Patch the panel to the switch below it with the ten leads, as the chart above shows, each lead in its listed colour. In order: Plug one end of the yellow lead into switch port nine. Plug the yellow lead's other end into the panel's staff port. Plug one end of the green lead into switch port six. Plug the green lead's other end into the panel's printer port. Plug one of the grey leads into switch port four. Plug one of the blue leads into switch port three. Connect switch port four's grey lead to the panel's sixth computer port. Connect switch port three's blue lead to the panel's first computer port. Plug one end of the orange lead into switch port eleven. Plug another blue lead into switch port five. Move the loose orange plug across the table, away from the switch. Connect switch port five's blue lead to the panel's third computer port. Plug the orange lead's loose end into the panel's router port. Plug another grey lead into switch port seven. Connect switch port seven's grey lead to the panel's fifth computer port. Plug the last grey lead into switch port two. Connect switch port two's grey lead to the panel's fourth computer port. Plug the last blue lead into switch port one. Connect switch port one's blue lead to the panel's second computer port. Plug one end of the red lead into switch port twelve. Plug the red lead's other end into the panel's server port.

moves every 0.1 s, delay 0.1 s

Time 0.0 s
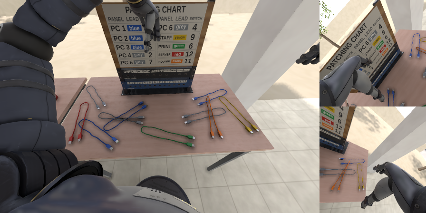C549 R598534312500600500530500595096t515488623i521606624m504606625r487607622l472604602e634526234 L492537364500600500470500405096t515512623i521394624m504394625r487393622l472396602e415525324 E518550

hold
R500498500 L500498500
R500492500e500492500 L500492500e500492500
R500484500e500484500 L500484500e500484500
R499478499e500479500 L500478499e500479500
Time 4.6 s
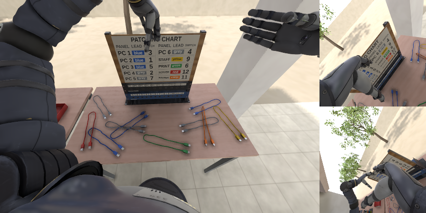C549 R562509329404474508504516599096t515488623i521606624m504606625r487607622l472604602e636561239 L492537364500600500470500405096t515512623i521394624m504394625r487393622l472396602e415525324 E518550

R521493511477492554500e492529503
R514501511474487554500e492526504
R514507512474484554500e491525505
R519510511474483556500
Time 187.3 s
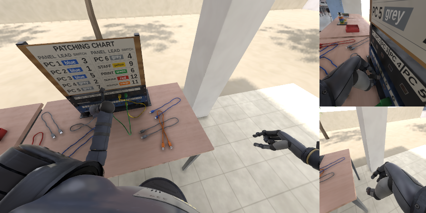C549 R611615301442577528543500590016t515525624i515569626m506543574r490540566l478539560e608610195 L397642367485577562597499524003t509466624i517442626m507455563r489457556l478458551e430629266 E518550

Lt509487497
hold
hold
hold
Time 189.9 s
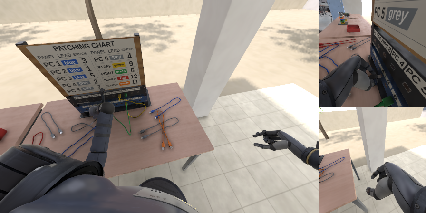C549 R611615301442577528543500590016t515525624i515569626m506543574r490540566l478539560e608610195 L398642365484577562596499526004t513467624i516442626m507455563r489457556l478458551e431630265 E518550

L501500499498491499500e506499512
L500500500499494499500
hold
hold
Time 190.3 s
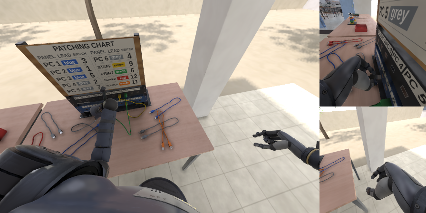C549 R611615301442577528543500590016t515525624i515569626m506543574r490540566l478539560e607610195 L397642364477579557592499538004t512468624i517442626m507455563r489457556l478458551e434629269 E518550

L500500500
hold
hold
L501500500500493498500
L501500500500487497500
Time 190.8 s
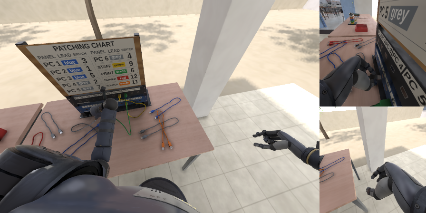C549 R611615301442577528543500590016t515525624i515569626m506543574r490540566l478539560e608610195 L397642364476579557592499540004t512468624i517443626m507455563r489457556l478458551e434629270 E518550

L501500501500491498500
L500500501500497499500
hold
hold
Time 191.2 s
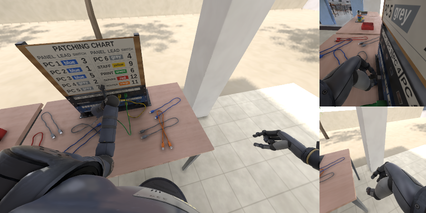C549 R611615301442577528543500590016t515525624i515569626m506543574r490540566l478539560e607610195 L397642364473579554587496550004t512468624i517443626m507455563r489457556l478458551e438629274 E518550

hold
Lt502486496
hold
hold
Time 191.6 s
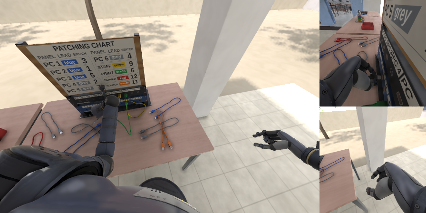C549 R611615301442577528543500590016t515525624i515569626m506543574r490540566l478539560e608610195 L397642364473579554587496550004t511468624i517443626m507455563r489457556l478458551e438629275 E518550

hold
hold
hold
hold
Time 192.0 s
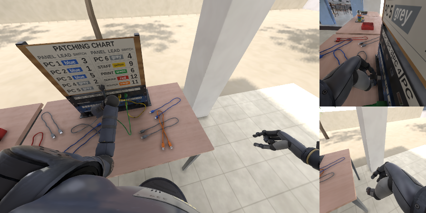C549 R611615301442577528543500590016t515525624i515569626m506543574r490540566l478539560e608610195 L397642364473579554587496550004t510468624i517443626m507455563r489457556l478458551e438629275 E518550

hold
L500499500500498499500
L499499500501497499500
L498499502
L498500505
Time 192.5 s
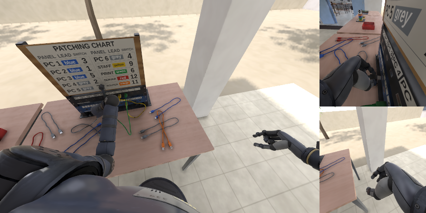C549 R611615301442577528543500590016t515525624i515569626m506543574r490540566l478539560e608610195 L397642364472579554586495551004t510468624i517443626m507455563r489457556l478458551e439629275 E518550

L499500507t505486496i501514494
L500500507
L500499507
L500500507
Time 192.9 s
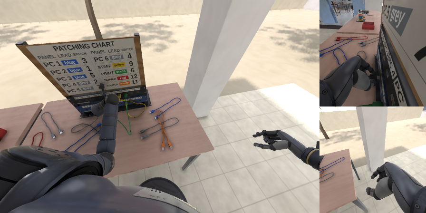C549 R611615301442577528543500590016t515525624i515569626m506543574r490540566l478539560e608610195 L397642367472579554585495552004t510468624i516443626m507455563r489457556l478458551e439628278 E518550

L500501506
hold
hold
hold
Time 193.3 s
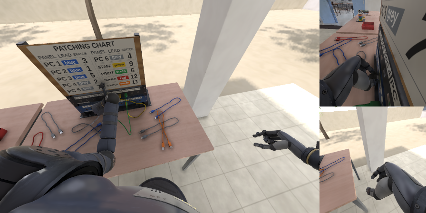C549 R611615301442577528543500590016t515525624i515569626m506543574r490540566l478539560e608610195 L397642368472579554585495552003t509467624i516442626m507455563r489457556l478458551e439627279 E518550

hold
L501501502t503494499i501508498
L501501501t500501500i500501500
Lt500502500i500499500
L501501500500501500500t500503500i500498500
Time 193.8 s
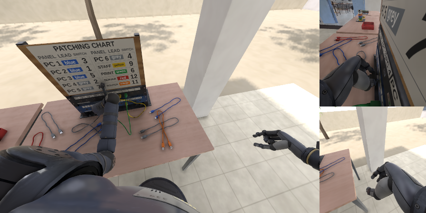C549 R611615301442577528543500590016t515525624i515569626m506543574r490540566l478539560e608610195 L397642368472579554585495552004t509467624i515441626m507455563r489457556l478458551e439628279 E518550

L501501496500506501500t500504500i499497499
L502502491501511502500t500502500
L501502489502513503500i500498499
L501502489502513503500e485504471
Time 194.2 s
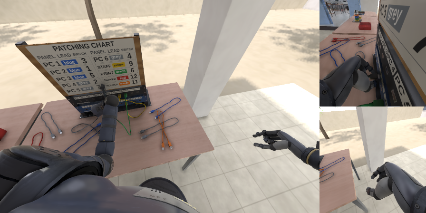C549 R611615301442577528543500590016t515525624i515569626m506543574r490540566l478539560e608610195 L397642366475578557590496544010t509471624i515437626m507455563r489457556l478458551e437629273 E518550

L501502490502513503500e484502471
L501502491502512503500e486501473
L501501494501507502500t502500500m500500502r500501502l500501501
Lt504500500m500500504r500501504l500502504
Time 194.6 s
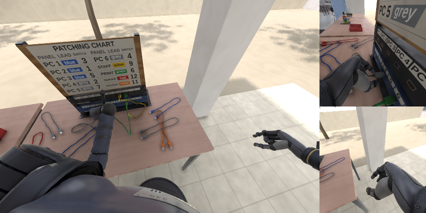C549 R611615301442577528543500590016t515525624i515569626m506543574r490540566l478539560e608610195 L398643362483576563596499526010t509471624i515436625m507455563r489457556l478458551e431630261 E518550

L500500500t504500500m500501504l500501503
Lt504500500m500501507r500501506l501501505
Lm499500505
Lm499499504r500501505
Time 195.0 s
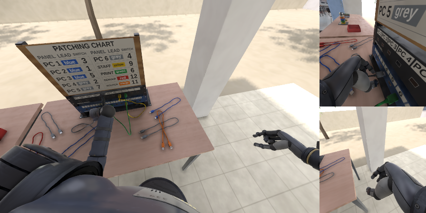C549 R611615301442577528543500590016t515525624i515569626m506543574r490540566l478539560e608610195 L398643362484576564597500524010t513471624i515436625m507457568r490459561l478460554e431630260 E518550

L499500500t501496500i500504500m500500504l501501503
L498500500
L498500500i500504500r500500501
L498500500t500497500i501505500l500500501
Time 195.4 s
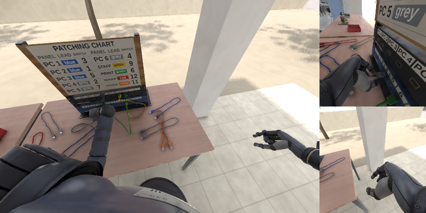C549 R611615301442577528543500590016t515525624i515569626m506543574r490540566l478539560e608610195 L398643362484575564597500525006t515468624i515438625m506457573r490460566l479461559e431630260 E518550

L499500500t500497500
Li501505500
Lt500497500i500505500
Lt500501500i500501499
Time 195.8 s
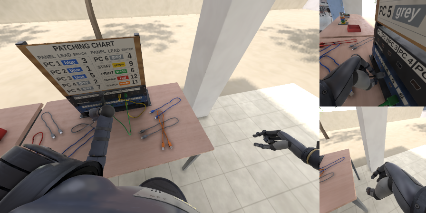C549 R611615301442577528543500590016t515525624i515569626m506543574r490540566l478539560e608610195 L398643362484576564597500525001t515465624i516442626m507457574r490460566l479461559e430630260 E518550

L500500502t501492498i501508497m500500499r500500499l500500499
L501500505t502485494i503516493m500500497r500500497l501500497
L502499509t503479491i504521490
L502499513t504478491i505524489m500500497r500500497l501499497
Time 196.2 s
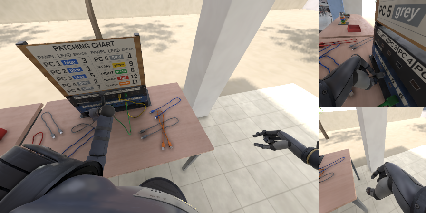C549 R611615301442577528543500590016t515525624i515569626m506543574r490540566l478539560e608610195 L398643362484576563597500525000t514463623i516444625m507457573r490460565l478461558e431630261 E518550

L502499516m500500497r500500497l501499497
L503499517m500500497
L502500516t504479491m500500497r500500497l500500498
R500501503 L502500515t504479491m500500497r500499497l500500498
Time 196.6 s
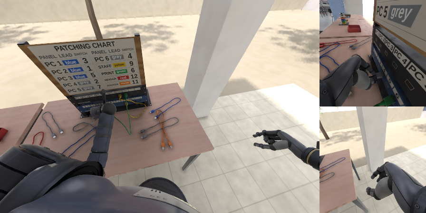C549 R611615302442576528543500590016t515525624i515569626m506543574r490540566l478539560e607610196 L398643365483576562597500526000t514461623i516444625m507456569r490460561l479460555e431630265 E518550

L502500515
Lm500500497r500499497l500499498
hold
hold
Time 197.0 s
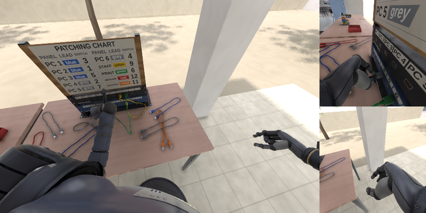C549 R611615302442576528543500590016t515525624i515569626m506543574r490540566l478539560e608610197 L398643366483576562596500527000t514461623i516444625m507456566r490459558l479460552e432630266 E518550

Li505525488m500499498r500499499l500499499
L500501515
L500501510t503482493i504522490m500500499r500499500l500499500
L499500501t503495498i502508496m500500503r500501502l500500503
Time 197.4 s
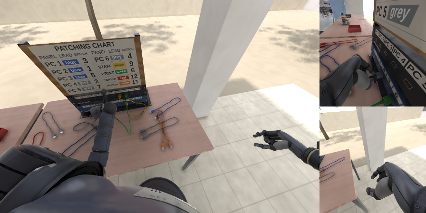C549 R611615302442576528543500590016t515525624i515569626m506543574r490540566l478539560e607610197 L398643366483576562596500527000t514461623i516444625m507455563r490458556l478459551e432630266 E518550

R499501504 L499499496t501509501i499493500m500502506r500501506l501502507e494500489
L500496495t500514501i498487500m499501506l501502505
R500500500 L501490491501504500500t499515501i498485501l500501503
L501485485501510500500t500509501i499491501m500500502r500500502l500500502
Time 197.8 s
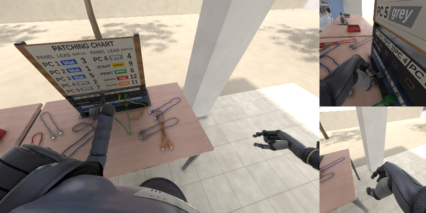C549 R611615301442577528543500590016t515525624i515569626m506543574r490540566l478539560e608610194 L398642362484576563597500525005t515467624i516439625m507457569r490459562l479460556e431630260 E518550

R499500500 L500483482501515500500t500503500i500498500m500500502r500500502
L499484483501517500500m500500502r500500502
L499485483501519500500m500500502r500500502l500500501e471488466
L499486482501520500500m500500502r500500502e468484463
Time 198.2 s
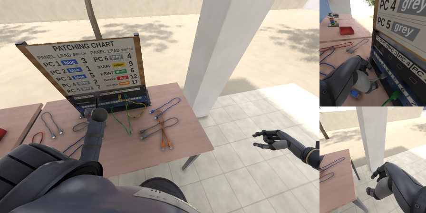C549 R611615302442577528543500590016t515525624i515569626m506543574r490540566l478539560e608610195 L399635356496575567600500506018t515476624i515430625m506457571r490459564l478460558e424628250 E518550

R501500499 L497489480501520500500m500500502e469480461
L495495479501519500500l501501501e471475459
L492499479501519500500m500499501
L489501479501520499500m500499501
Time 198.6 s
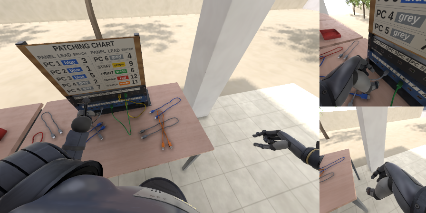C549 R611615301442577528543500590016t515525624i515569626m506543574r490540566l478539560e608610195 L399631347516574565597500476017t515476624i515431625m506457573r490459566l478461559e410620232 E518550

R500500500 L488502480501520499500
L488503480501519499500
L490507482501516499500
L493513486501511499500
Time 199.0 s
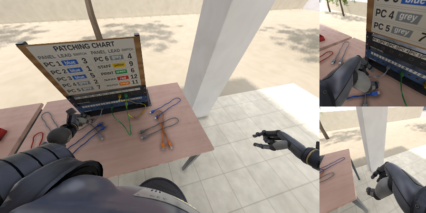C549 R611615301442577528543500590016t515525624i515569626m506543574r490540566l478539560e608610195 L395632338535573559586500448018t515476624i515431625m506456574r490459566l479461560e397602216 E518550

L495513491501506500500
L498507496
hold
hold
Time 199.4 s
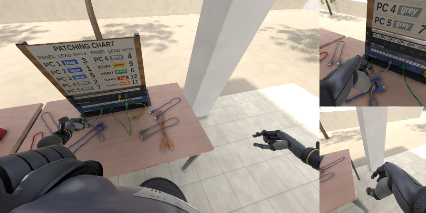C549 R611615301442577528543500590016t515525624i515569626m506543574r490540566l478539560e608610195 L393636334542572555579500439018t515476624i515431625m506456574r490459566l479461560e393594212 E518550

hold
L511504496500501500500e503501496
L521509491500502500500e509504492
L522515491500503500500e514509492
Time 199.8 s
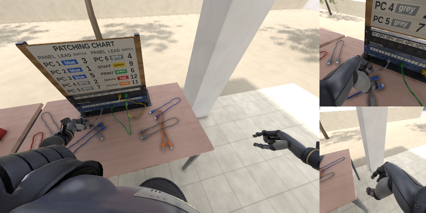C549 R611615301442577528543500590016t515525624i515569626m506543574r490540566l478539560e608610195 L396637332542572555579500438018t515476624i515431625m506456574r490459566l479461560e394594211 E518550

L519521493500503500500e513511496
R500500500 L511528497500503500500e508510501
L503531502500503499500
L494527509
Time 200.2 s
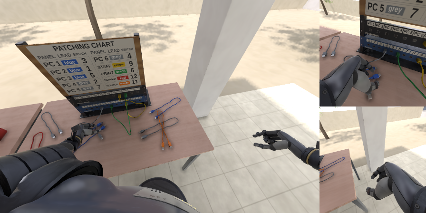C549 R611615301442577528543500590016t515525624i515569626m506543574r490540566l478539560e607610195 L403647330545572553576500435018t515476624i515431625m506456574r490459566l479461560e398598209 E518550

L487521514500502500500
L481511518
L478504519
L481499517
